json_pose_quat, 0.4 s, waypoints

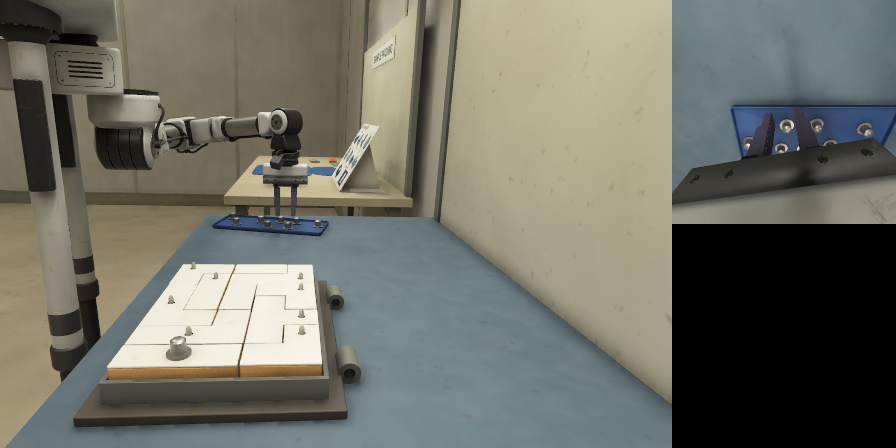R 595 38 64, 0 -1 -100, -94 35 0, 28. Base. Camera 243 -1010 316, 42 87 -25, 91 -42 3
{"arm": {"position": [0.595, 0.038, 0.064], "rotation": [0.004, 0.572, -0.821, 0.002], "gripper": 0.028}, "base": [0.000, 0.000, 0.000]}

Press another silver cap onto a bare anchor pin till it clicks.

{"arm": {"position": [0.614, 0.078, 0.056], "rotation": [0.001, 0.572, -0.820, 0.001]}}
